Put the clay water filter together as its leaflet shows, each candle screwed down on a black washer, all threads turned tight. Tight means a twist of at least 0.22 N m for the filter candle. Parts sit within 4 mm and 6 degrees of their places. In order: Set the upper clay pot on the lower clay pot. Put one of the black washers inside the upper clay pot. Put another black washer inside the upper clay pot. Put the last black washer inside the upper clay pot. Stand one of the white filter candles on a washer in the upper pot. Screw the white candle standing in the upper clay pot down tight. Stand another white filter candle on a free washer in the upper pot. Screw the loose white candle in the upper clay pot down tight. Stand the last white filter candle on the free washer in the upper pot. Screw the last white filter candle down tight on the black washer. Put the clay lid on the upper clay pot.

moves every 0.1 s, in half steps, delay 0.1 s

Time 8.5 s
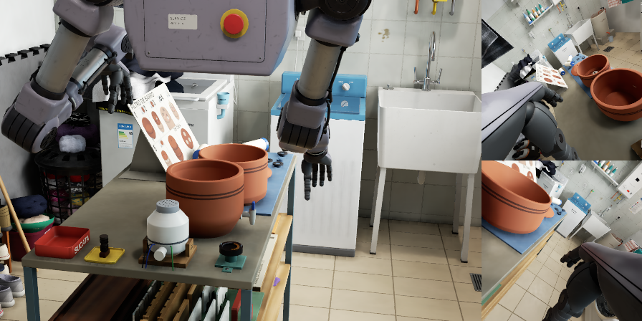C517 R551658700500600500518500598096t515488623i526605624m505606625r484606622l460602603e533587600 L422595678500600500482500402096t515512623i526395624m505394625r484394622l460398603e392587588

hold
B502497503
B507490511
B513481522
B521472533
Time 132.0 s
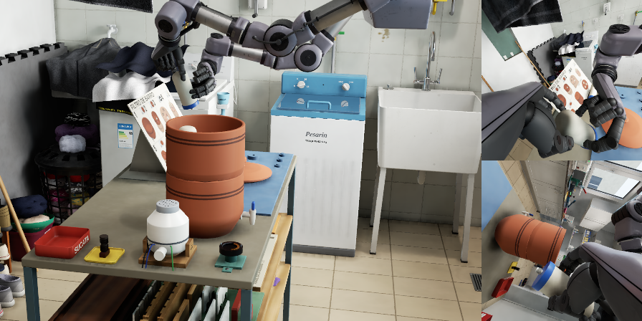C517 R460605771431533436565491425043t515518624i523576625m505575625r488543556l472539552e556582817 L453591767530594516556496418025t513482624i523426625m505457567r488459559l473462554e529557734

Rt501510499i500495500m500495499l500501500 Lm500500497r500499497l500499498
R502498501t500499500i500501500m500501500l500499500
Rl500499501
R502498504500500500500 Lm500499498r500499499l500499498
Rt499500500i500501500m500501500
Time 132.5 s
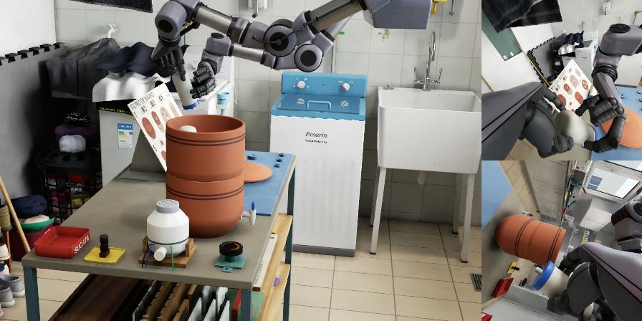C517 R461605771431533436565491425047t516515625i523577625m505577626r488543556l473539552e556582817 L453591767530594516556496417025t512482624i523426625m505456564r488458556l473461552e529557734

R505498507t500498500i500503500m500503500
R524490521t500493500i501507500m500506500r500499503l500499502
R540482539500502500500t500492500i501509500m500508500r500498506l500499504 L500498500t510462487l500499500
R543482549494510498500t500492500i501508500m500508500r500497506l500499505
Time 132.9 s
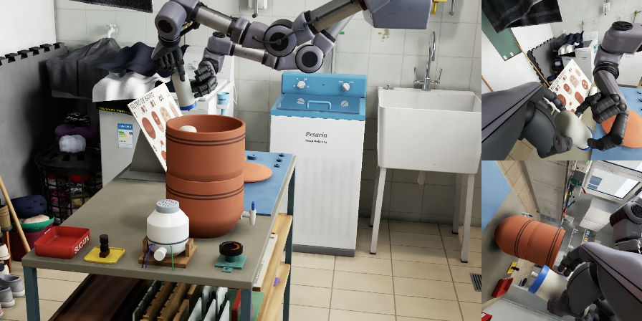C517 R464603774431533436565491425056t516511625i524583625m505582626r488542558l473538553e561586819 L453591766530594516556496417026t511481624i523426625m505455563r488457556l472460551e529557734

R535486550488520496500t500496500i500504500m500504500r500499506l500499505 L501494496500498500500
R524490560479538488500i500501500r500500504 L499476472497488500500
R520492574472556481500i500499500r500500503l500500502 L502460443493476499500
R520492587469564475500 L509458418488464499500
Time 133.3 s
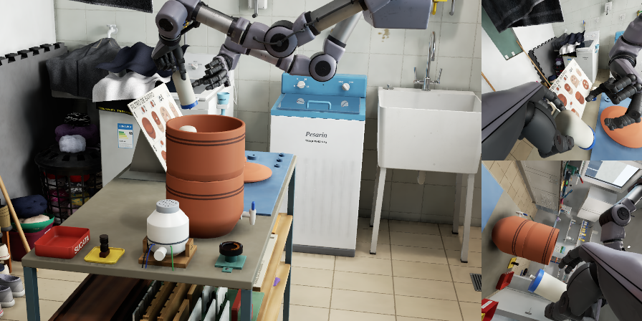C517 R470600785423532445552482416067t515506625i524588626m505587626r489540564l473537559e573592825 L453589764529594516559496419026t514482624i523426625m505455563r488457556l472460551e530558733

R520490594469566471500t500501500r500500501 L518464402487456500500
R519488599470564467500 L526474396486452502500
R517486598472562465500 L529480395486452502500
R517486602474560459500 L530484397485450503500
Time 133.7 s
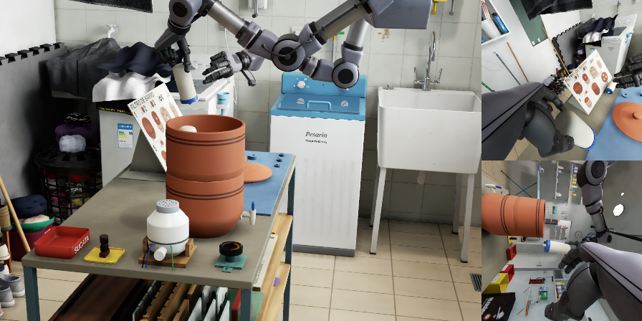C517 R474598808413544480497454411066t515506625i524588625m505587626r489540566l473538559e597598834 L457581742522596516583490446026t514482624i523426625m505455563r488457556l472460551e537570724

R518484603475556455500 L533486396485448503500
R517482608477554451500 L537488397483446505500
R514484605480550448500 L538490400485448506500
R514482608479548443500 L542494398484444508500
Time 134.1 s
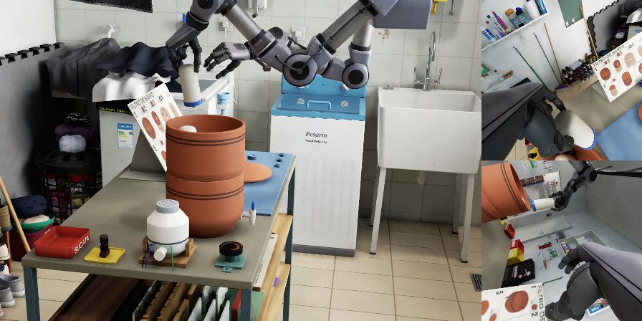C517 R479596831429571501448450431066t515506625i524587626m505587626r489540566l473538559e600597841 L464578720513598512598489483026t514482624i523426625m505455563r488457556l472460551e545578717

R514484608481546440500 L545496401484442508500
R513484604484540436500 L548498406484440508500
R511486600483536434500 L553498407483440509500
R508490580485528438500 L552500421488452506500
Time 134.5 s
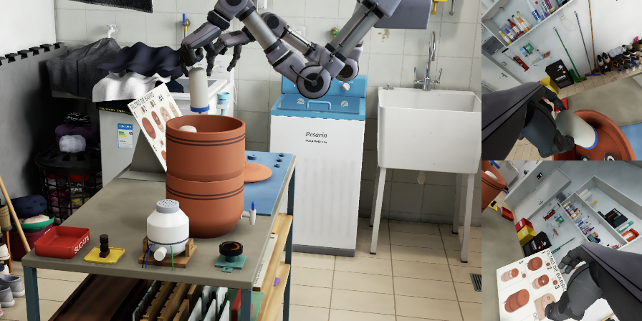C517 R484594853469595505413474458066t515506625i524587626m505587626r489540566l473538559e588589860 L474577698502600504596497527026t514482624i523426625m505455563r488457556l472460551e554585710

R505494555488520447500 L544502441493468502500
R502496527493512469500 L527502463494482501500
R501496511499504489500
hold
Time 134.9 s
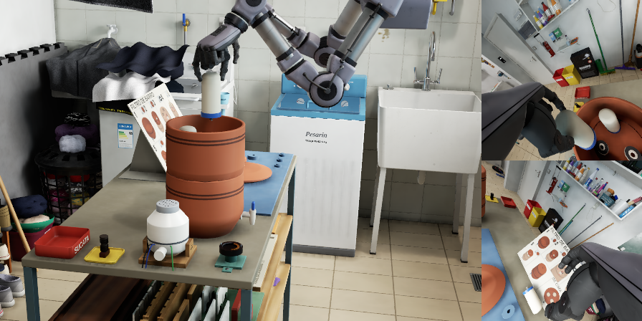C517 R486593863500600500404500471066t515506625i524587626m505587626r489540566l473538559e579584865 L482577688499600500589501547026t514482624i523426625m505455563r488457556l472460551e559588705

hold
R498500499
hold
L500514500501490498500
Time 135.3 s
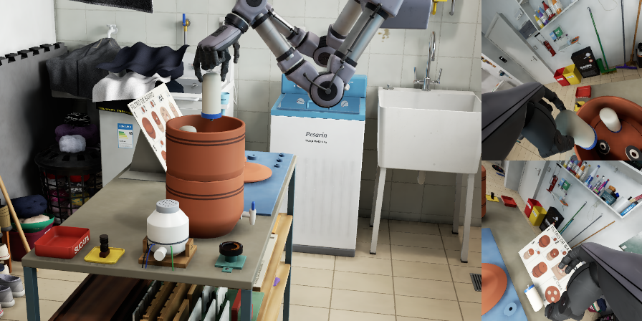C517 R486593863500600500404500470066t515506625i524587626m505587626r489540566l473538559e579584865 L482577688500600499589501546026t514482624i523426625m505455563r488457556l472460551e559588705

L500544500501472498500
L502566501500448500500
L503568502498428499500
L502568501498416499500
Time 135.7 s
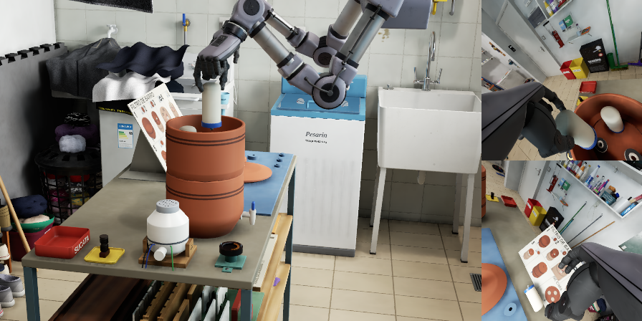C517 R486593863500600500404500470066t515506625i524587626m505587626r489540566l473538559e579584865 L482588688500600500573500569026t514482624i523426625m505455563r488457556l472460551e562590715

L502570501498414499500
L502568501498432499500
L500564500498458499500
L500560500498480499500
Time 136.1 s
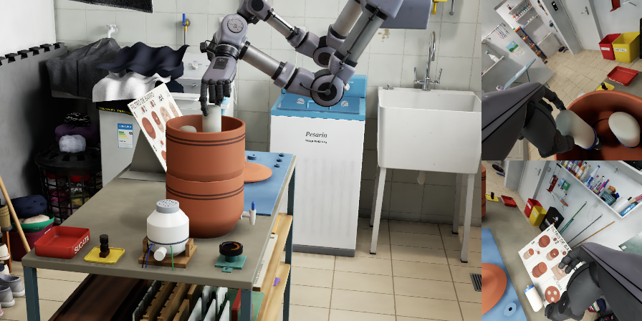C517 R486593863500600500404500470066t515506625i524587626m505587626r489540566l473538559e579584865 L482602688501600500527500596026t514482624i523426625m505455563r488457556l472460551e561589721

L502554501
L502544501
L500532500
L498522499
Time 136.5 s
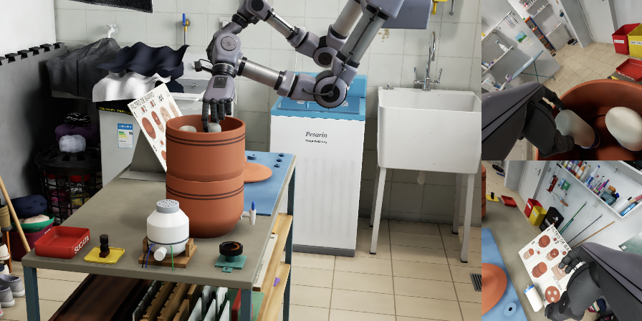C517 R486593863500600500404500470066t515506625i524587626m505587626r489540566l473538559e579584865 L483613688502600500522500598026t514482624i523426625m505455563r488457556l472460551e564591721

L498518499
L500512500
Lt508461487i497537485
hold
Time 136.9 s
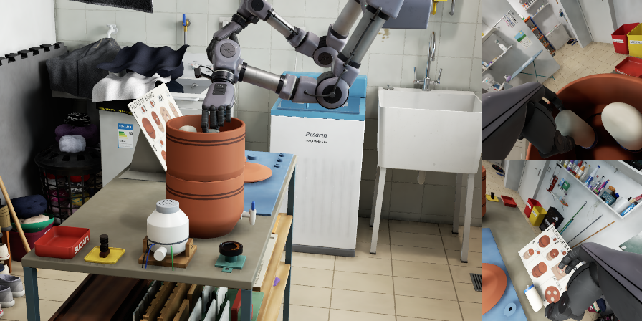C517 R486593863500600500404500470066t515506625i524587626m505587626r489540566l473538559e579584865 L482616688502600499522500598027t514483624i523427625m505455563r488457556l472460551e565591721

hold
L498504499500522500500
L498502499500548500500
L497504498500574500500
